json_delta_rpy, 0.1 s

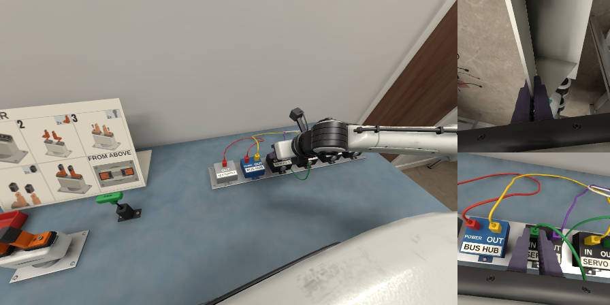R 455 -329 913, 58 -7 -81, -13 -99 0, 15. L 18 616 809, -21 -49 -85, 96 5 -27, 3. Base. Head -20 46. Camera 146 -28 1332, 65 -24 -72, -34 -94 0

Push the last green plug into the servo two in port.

{"right": {"grip": 0.22}, "left": {"grip": 0.00}}
